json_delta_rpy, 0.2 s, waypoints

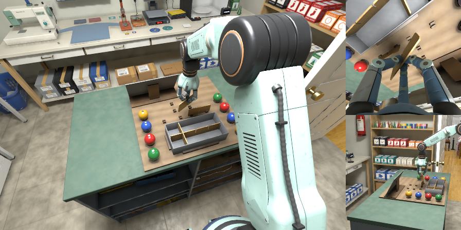R 552 -42 1000, 1 0 -100, 89 46 1, 1, tips 0 -10 146, 7 4 146, -6 4 146. Base. Camera 46 187 1536, 62 -19 -76, -30 -95 0

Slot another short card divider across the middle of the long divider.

{"arm": {"position": {"x": -38.7, "y": 0.6, "z": -0.1}, "rotation": {"roll": -0.2, "pitch": -0.4, "yaw": 19.0}, "grip": 0.00, "thumb": {"thumb_x": 0.0, "thumb_y": 7.9, "thumb_z": -3.9}, "index": {"index_x": -9.0, "index_y": -6.7, "index_z": -5.8}, "middle": {"middle_x": 8.6, "middle_y": -5.9, "middle_z": -5.6}}}
